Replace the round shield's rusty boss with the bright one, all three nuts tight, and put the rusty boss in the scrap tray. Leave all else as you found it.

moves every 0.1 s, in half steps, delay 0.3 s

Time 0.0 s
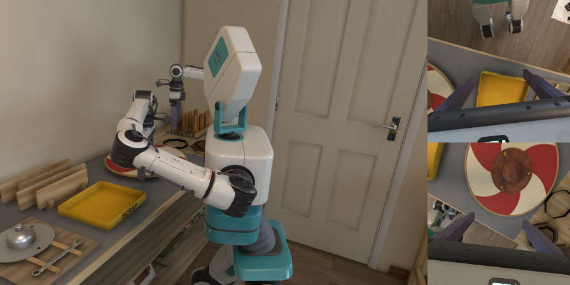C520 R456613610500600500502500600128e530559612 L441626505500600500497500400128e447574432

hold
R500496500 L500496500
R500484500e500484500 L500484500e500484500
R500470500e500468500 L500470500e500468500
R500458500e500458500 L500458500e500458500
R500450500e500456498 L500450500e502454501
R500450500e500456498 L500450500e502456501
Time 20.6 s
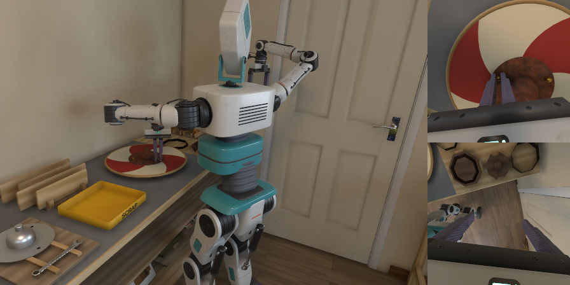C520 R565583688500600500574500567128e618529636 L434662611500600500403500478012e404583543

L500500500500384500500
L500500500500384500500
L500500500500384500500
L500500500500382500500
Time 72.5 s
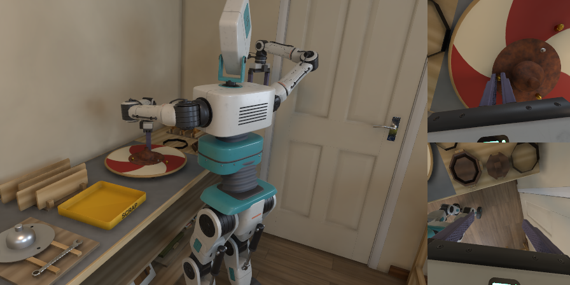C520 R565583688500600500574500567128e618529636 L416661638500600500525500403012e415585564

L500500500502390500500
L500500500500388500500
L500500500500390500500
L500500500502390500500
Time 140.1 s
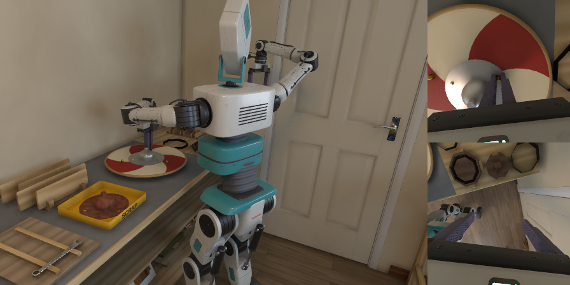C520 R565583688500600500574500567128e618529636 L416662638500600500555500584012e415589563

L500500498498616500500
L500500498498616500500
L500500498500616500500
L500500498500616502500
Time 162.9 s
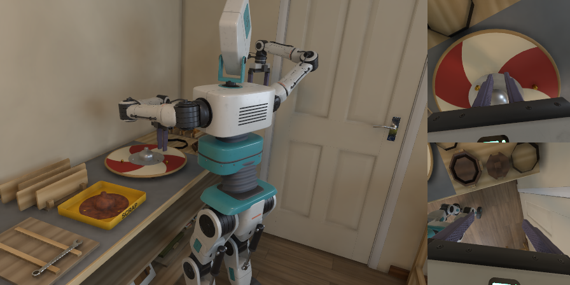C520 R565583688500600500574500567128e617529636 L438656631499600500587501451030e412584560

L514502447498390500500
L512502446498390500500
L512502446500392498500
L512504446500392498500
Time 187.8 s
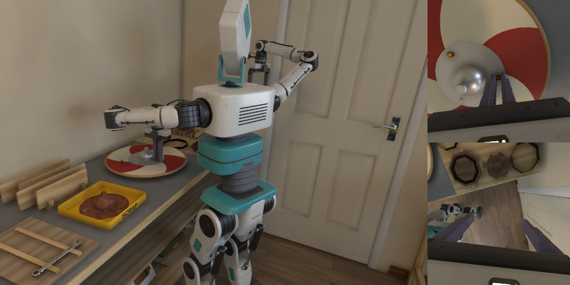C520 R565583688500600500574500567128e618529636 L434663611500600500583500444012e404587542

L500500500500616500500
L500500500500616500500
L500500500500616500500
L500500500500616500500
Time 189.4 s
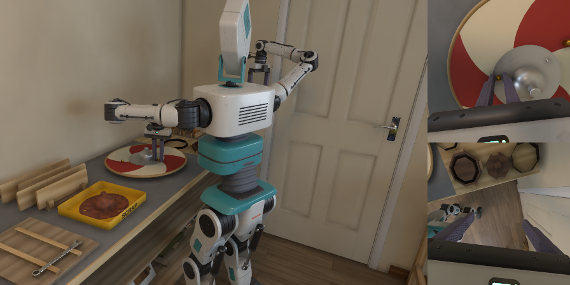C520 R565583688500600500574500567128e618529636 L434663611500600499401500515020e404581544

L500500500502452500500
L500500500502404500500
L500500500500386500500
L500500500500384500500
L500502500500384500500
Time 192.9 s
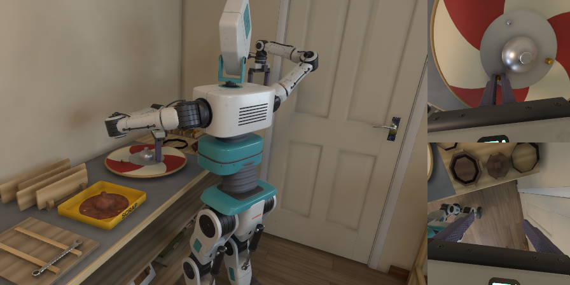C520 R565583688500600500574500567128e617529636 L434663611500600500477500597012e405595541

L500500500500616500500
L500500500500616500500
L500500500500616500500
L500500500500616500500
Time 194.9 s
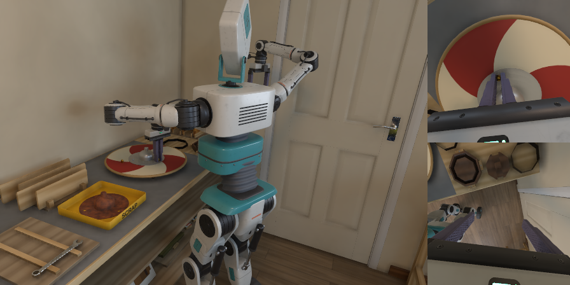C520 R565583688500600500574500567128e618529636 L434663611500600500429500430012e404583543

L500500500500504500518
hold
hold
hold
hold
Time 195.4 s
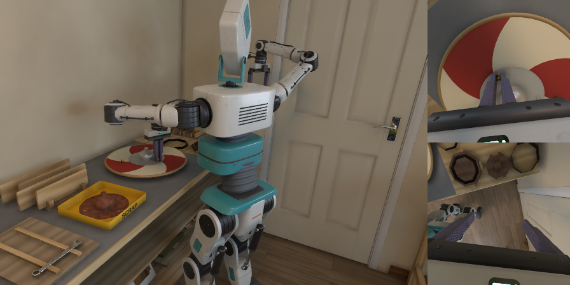C520 R565583688500600500574500567128e617529636 L434663611500600500425500434012e404582543

hold
L500500500500496500500
L500492500500478500500
L500482500500456500500
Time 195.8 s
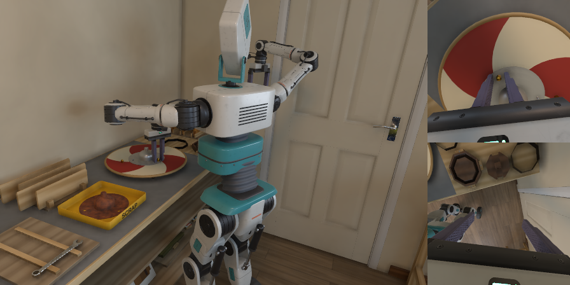C520 R565583688500600500574500567128e617529636 L434663611500600500424500435030e404582543

L497472497500426500500
L494468491500402500500
L483478479500392500500
L475490471500390500500
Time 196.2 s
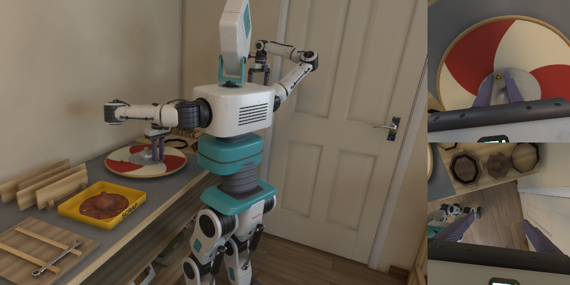C520 R565583688500600500574500567128e618529636 L434661611500600500436500423030e404582543

L471498466500390500500
L471498466500390500500
L469500466500390500500e492498459
L468500469500390500500e492494459
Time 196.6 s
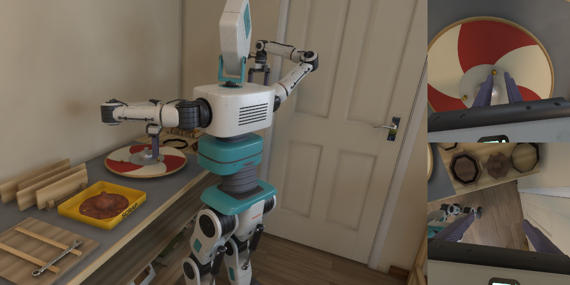C520 R565583688500600500574500567128e618529636 L430656606500600500519500402030e401581535

L467500473500390500500
L466500477500390500500
L465500484500390500500
L464500488500390500500
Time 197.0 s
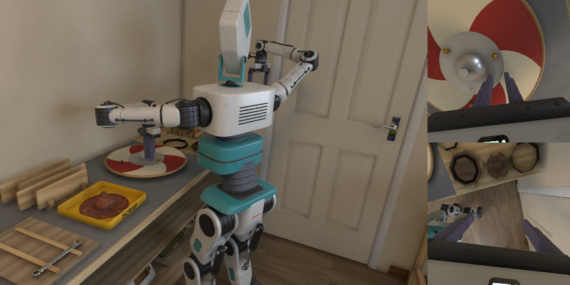C520 R565583688500600500574500567128e618529636 L423656599500600500585500448030e400581527

L462500495500390500500
L459502500500390500500e500500490
L458500504500390500500e500496498
L459500508500390500500
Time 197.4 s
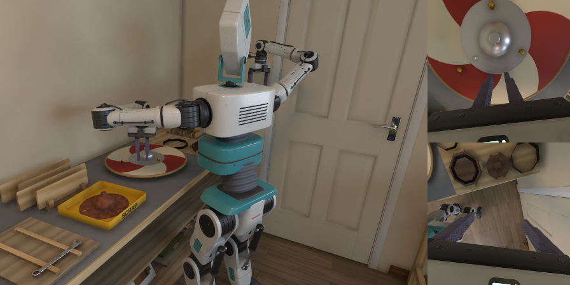C520 R565583688500600500574500567128e618529636 L416656596500600500598500517030e400582523

L458502512500390500500
L456502515500390500500
L456502515500390502500
L456502515500390502500
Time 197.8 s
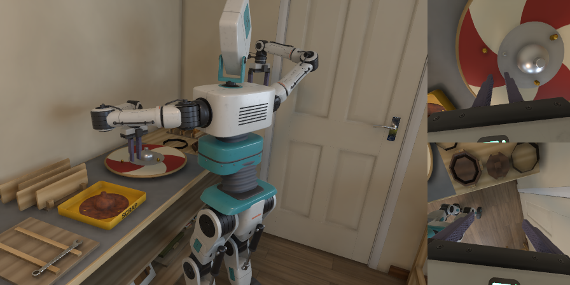C520 R565583688500600500574500567128e618529636 L407656596500600500553500585030e400582522

L456502515500390500500
L458502514500396500500e502500516
L467502510500418500500e501496512
L479500507500444500500
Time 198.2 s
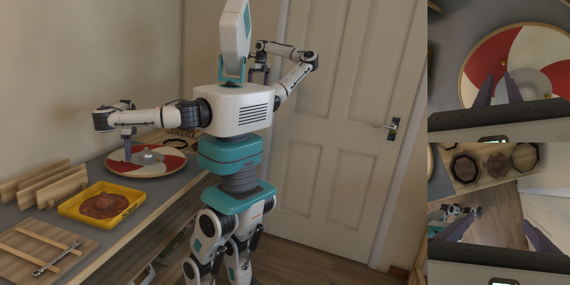C520 R565583688500600500574500567128e618529636 L398657599500600500473500596030e400584524

L489500505500472502500
L496500501500492502500
hold
hold
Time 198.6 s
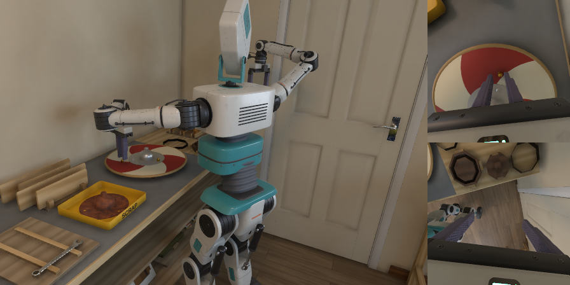C520 R565583688500600500574500567128e618529636 L390657601501600500422501562030e400584527

L500512500
L500524500
L500530500
L498526500
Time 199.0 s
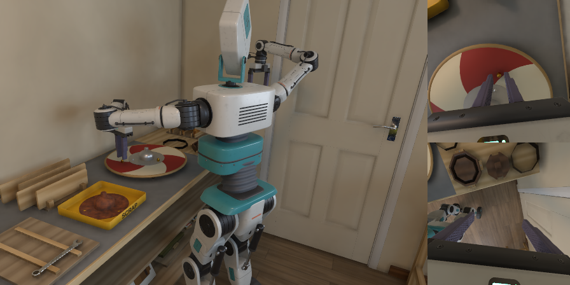C520 R565583688500600500574500567128e618529636 L390657601500600500420500559030e400584527

L500516500
hold
hold
L500500500500500500470
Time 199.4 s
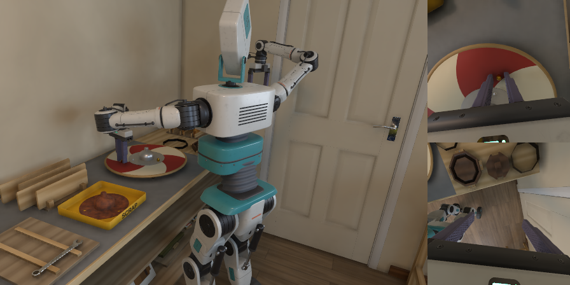C520 R565583688500600500574500567128e618529636 L390662601500600500420500559030e401586528

hold
hold
hold
hold
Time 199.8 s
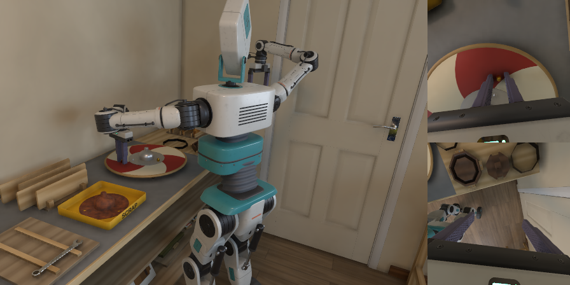C520 R565583688500600500574500567128e618529636 L390663601500600500420500559030e401586528

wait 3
L502484501500524500500
L510470506500550500500
L532476521500576500500
L553492535500592500500
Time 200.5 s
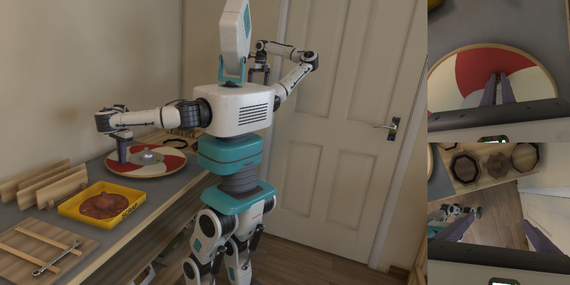C520 R565583688500600500574500567128e618529636 L390663601500600500421500561012e401586528

L552502535498578500500
L537506524500554500500
L517506510502528500500
L505504503
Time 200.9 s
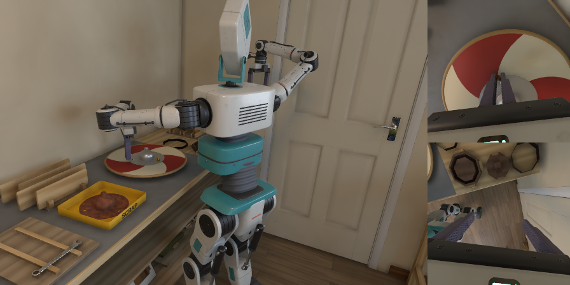C520 R565583688500600500574500567128e618529636 L399659608500600499473500596012e401585533

hold
hold
L500502500
L500504500
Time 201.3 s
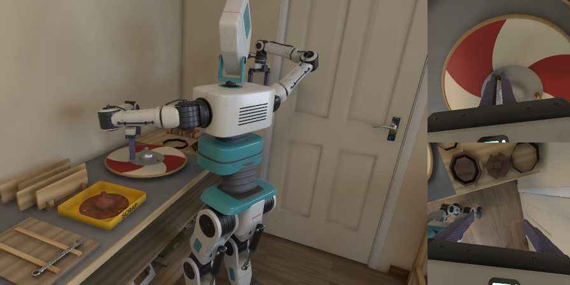C520 R565583688500600500574500567128e617529636 L401660609500600500485500599012e402585534

L500506500
L500506502
L500506500
L500506500
L500504500
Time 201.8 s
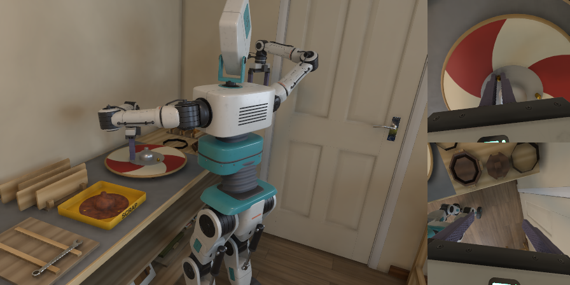C520 R565583688500600500574500567128e618529636 L401661609500600500485500599012e402586534

hold
hold
L500504500500546500500
L500504500500594500500
L500506500498612500500
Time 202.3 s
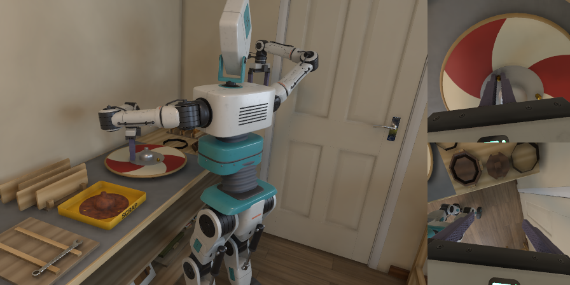C520 R565583688500600500574500567128e618529636 L401662609500600500485500599012e402586534

L500506500500612500500
L500506500500612500500e499488502
L500506500500614502500
L500506498500614500500
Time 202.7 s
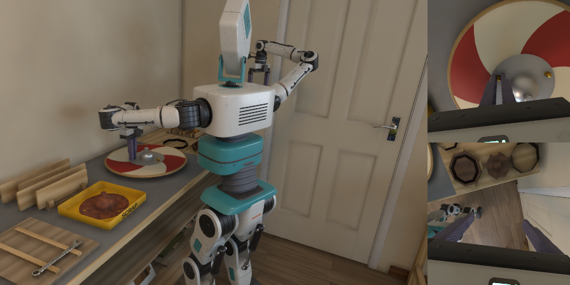C520 R565583688500600500574500567128e618529636 L401662609500600500548500588012e402586535

L500506498500612500500
L500506498500612500500
L498506499500614500500
L498506499500614502500
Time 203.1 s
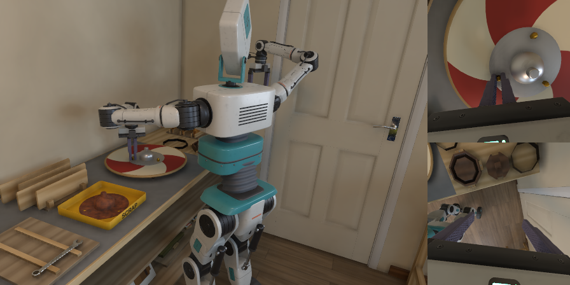C520 R565583688500600500574500567128e618529636 L401662609500600500597500523012e401584535

L498506499500612502500
L498506499500612500500
L498506499500614500500
L498506499500614502500
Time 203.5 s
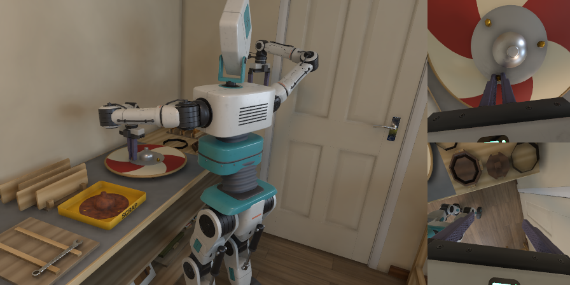C520 R565583688500600500574500567128e618529636 L402662609500600500575500434012e401583535

L498506499500612502500
L498506500500612500500
L498506500500614502500e500494500
L498506500500614502500
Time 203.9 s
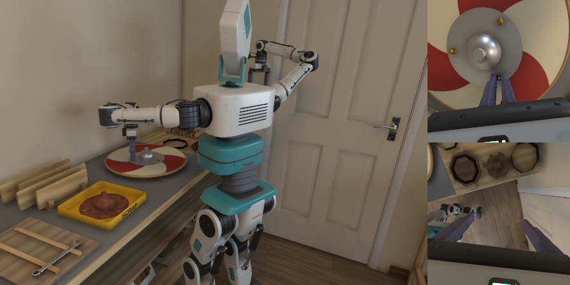C520 R565583688500600500574500567128e618529636 L402662609500600500511500401012e401583535

L498506500500612500500
L498506500500612500500
L498506500500606502510
L498506500500566500508
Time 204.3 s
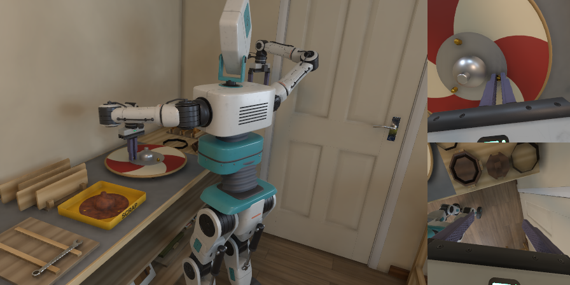C520 R565583688500600500574500567128e618529636 L402662609501600500426500432012e401582535

L498506500500524500500
hold
hold
hold
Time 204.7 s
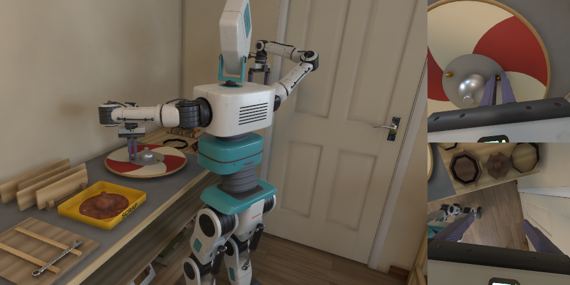C520 R565583688500600500574500567128e618529636 L402662609500600500403500476016e401582535

hold
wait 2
L500498500500452500500
L500498500500404500500
L500500500500386500500e500500498
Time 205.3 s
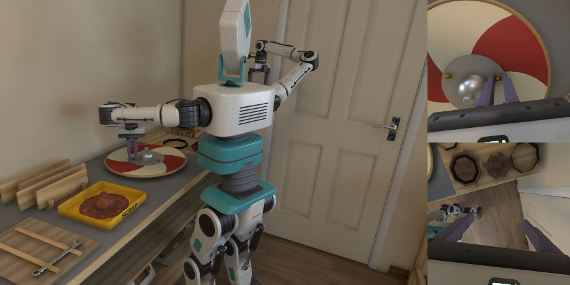C520 R565583688500600500574500567128e618529636 L401663609500600500403500477020e401582535

L500502500500384500500
L500500500500384500500
L500500500500384500500
L500500500500384500500
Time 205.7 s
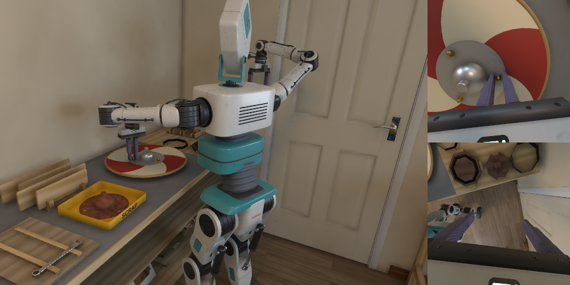C520 R565583688500600500574500567128e618529636 L401662609500600500439500421020e401582535

L500500500502384500500e499500496
L500500500502384500500
L500500500500384500500
L500500500500384500500
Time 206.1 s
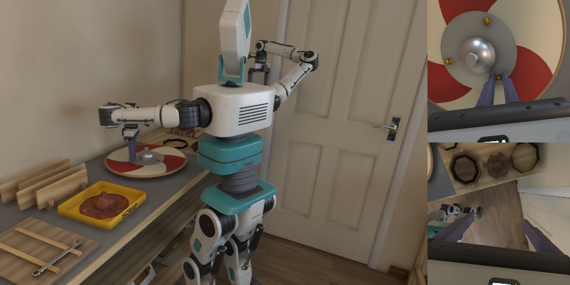C520 R565583688500600500574500567128e618529636 L401662609500600500522500402020e401583535

L500500500500384500500
L500500500500384500500
L500500500502384500500e500500498
L500500500502384500500
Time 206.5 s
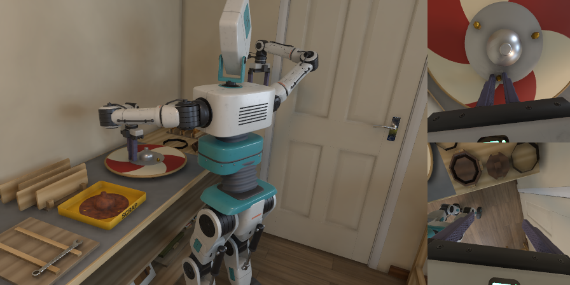C520 R565583688500600500574500567128e618529636 L401662609500600500589500454020e402584535

L500498500500384500500
L500500500500384500500
L500500500500384500500
L500500500500384500500
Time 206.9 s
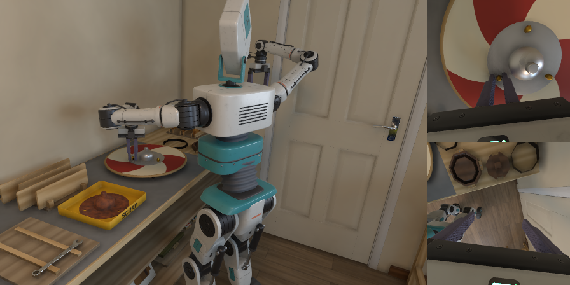C520 R565583688500600500574500567128e618529636 L401662609500600500592500538020e402585535

L500500500500384500500e500500500
L500500500500386500500
L500500500500386500500
L500500500500384500500
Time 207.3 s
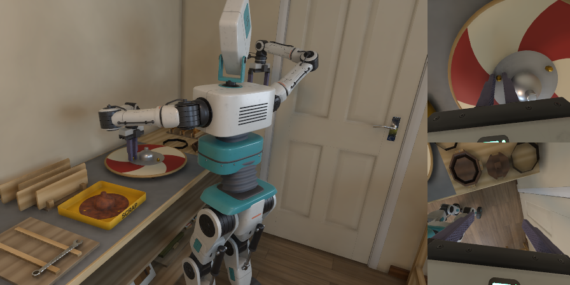C520 R565583688500600500574500567128e618529636 L401662609500600500530500595020e402586535

L500500500500392500480
L500500500500432500500
L500500500500476500500
hold
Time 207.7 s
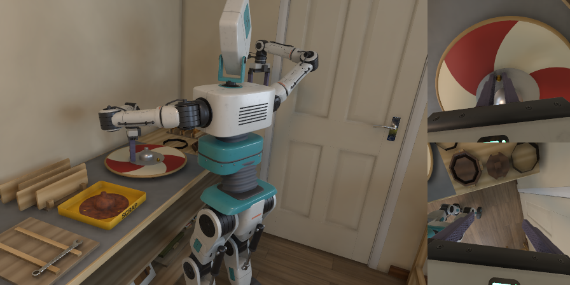C520 R565583688500600500574500567128e618529636 L401662609500600500447500585020e402587535

L500500500500500500500
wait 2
L500500500500548500500
L500500500500598500500
L500500500500616500500
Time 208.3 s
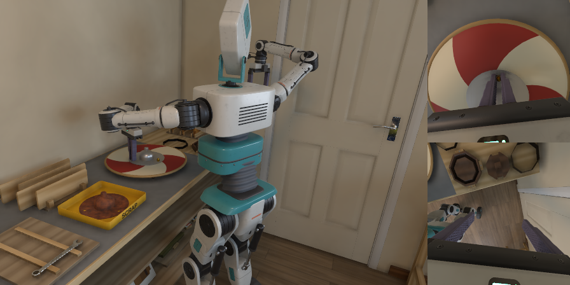C520 R565583688500600500574500567128e618529636 L401662609500600500431500572012e402587535

L500500500500616500500e498488500
L500500500500616500500
L500500500500616500500
L500500500500616500500
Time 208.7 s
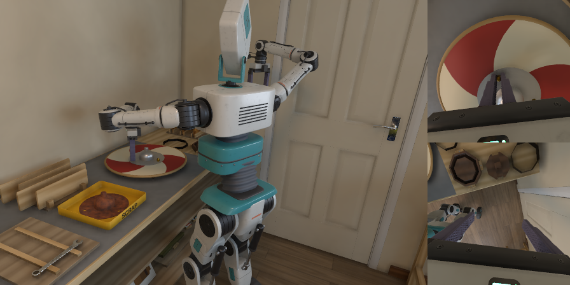C520 R565583688500600500574500567128e618529636 L401662609500600500482500598012e402587535

L500500500500614500500
L500500500500614500500
L500500498500616500500
L500500498500616500500
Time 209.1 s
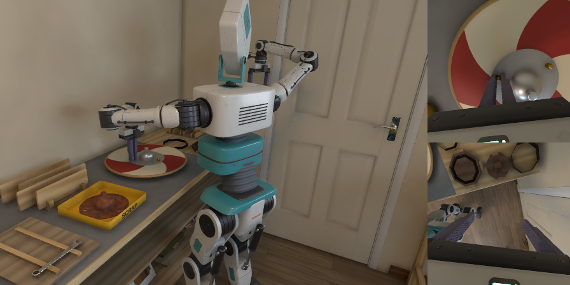C520 R565583688500600500574500567128e618529636 L401662609500600500572500570012e402585535

L500500498500616500500
L498500499500616500500
L498500499500616500500
L498500499500616500500e499490504
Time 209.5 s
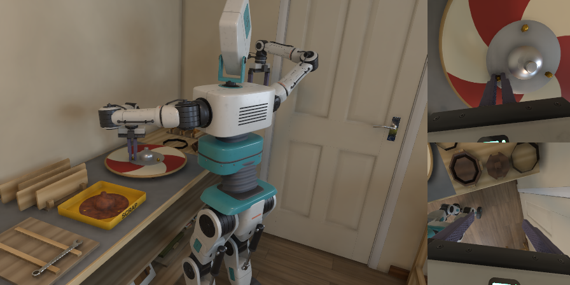C520 R565583688500600500574500567128e618529636 L402662609500600500600500501012e402584535

L498500499500616500500
L498500499500616502500
L498500499500616502500
L498500499500616500500
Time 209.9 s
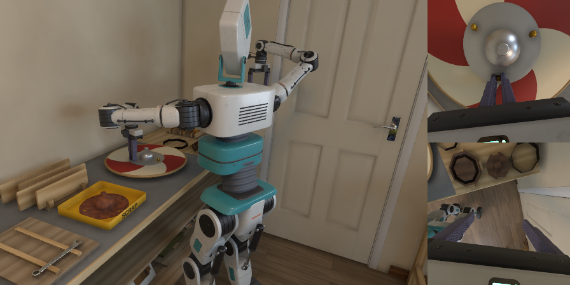C520 R565583688500600500574500567128e618529636 L402662609500600500556500417012e401583535

L498500500500616502500
L498500500500616502500
L498500500500616500500
L498500500500616502500
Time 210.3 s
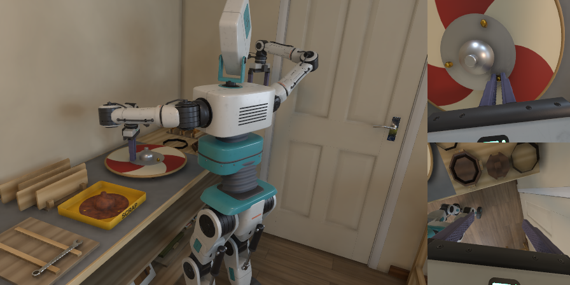C520 R565583688500600500574500567128e618529636 L402662609501600500473500404012e401583535

L498500500500608502510
L498500500500566500508
L498500500500524500500
hold
